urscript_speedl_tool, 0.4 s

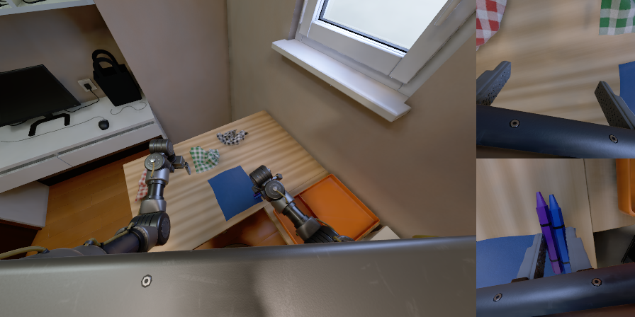R 124 775 323, 16 98 9, 50 0 -87, 26. L -314 719 406, 0 100 0, 100 0 5, 110. Base. Head -3 55. Camera 833, 0 82 57, 100 0 0

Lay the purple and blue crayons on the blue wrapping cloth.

speedl(in_tool([-0.131, -0.095, -0.008, 0.00, 0.00, 0.00]), a=5) # right
rq_move(201) # right
speedl(in_tool([0.000, 0.000, 0.000, 0.00, 0.00, 0.00]), a=5) # left
rq_move(0) # left
set_base([0.000, 0.000, 0.000])
set_head([0.00, 0.00])
